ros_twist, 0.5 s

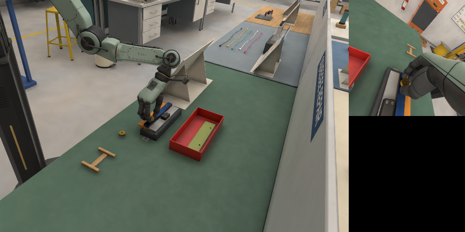R 445 -352 75, 0 0 -100, -92 -38 0, 19, tips 20 36 149, 31 75 150, 8 74 150, -13 52 68. Base. Camera 118 -1179 712, 38 72 -57, 91 -41 10

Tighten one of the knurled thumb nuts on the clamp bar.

twist: {linear: {x: -0.001, y: -0.001, z: 0.000}, angular: {x: 0.00, y: 0.00, z: 0.62}}
gripper: {position: 0.022}
thumb: {thumb_x: -0.006, thumb_y: -0.026, thumb_z: 0.006}
index: {index_x: 0.002, index_y: 0.014, index_z: 0.004}
middle: {middle_x: 0.000, middle_y: 0.012, middle_z: 0.004}
ring: {ring_x: 0.000, ring_y: 0.000, ring_z: 0.000}
cmd_vel: {linear: {x: 0.000, y: 0.000}, angular: {z: 0.000}}
